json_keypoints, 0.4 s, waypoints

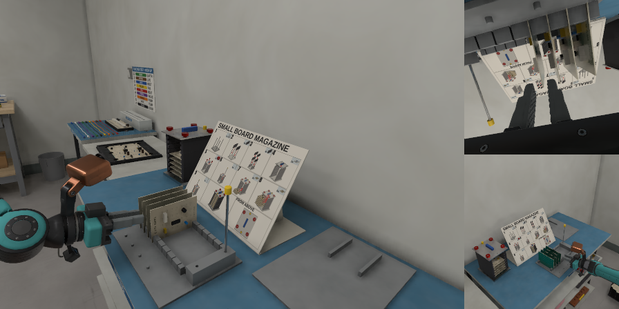R 546 -284 100, 97 -15 -18, 16 99 2, 18. Base. Camera 268 -824 463, 72 61 -32, 66 -75 4
{"arm": {"points": [429.7, -266.1, 120.8, 543.5, -302.8, 99.4, 549.4, -265.8, 100.2]}, "base": [0.0, 0.0, 0.000]}

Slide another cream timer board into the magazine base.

{"arm": {"points": [468.8, -272.6, 106.0, 582.6, -309.3, 84.6, 588.5, -272.3, 85.4]}, "base": [-0.1, 0.1, 0.000]}
